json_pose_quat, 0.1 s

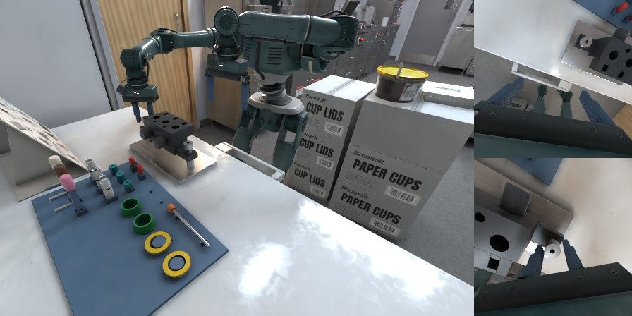R 584 -216 110, 1 -1 -100, 53 -85 1, 37. L 515 110 234, 0 0 -100, 0 -100 0, 110. Base. Camera 1068 522 498, -69 -46 -56, -57 82 2
{"right": {"position": [0.584, -0.216, 0.110], "rotation": [0.004, 0.961, 0.277, 0.006], "gripper": 0.037}, "left": {"position": [0.515, 0.110, 0.234], "rotation": [0.000, 1.000, 0.000, 0.000], "gripper": 0.110}, "base": [0.000, 0.000, 0.000]}

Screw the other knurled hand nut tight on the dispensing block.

{"right": {"rotation": [0.005, 0.876, 0.482, 0.003]}}
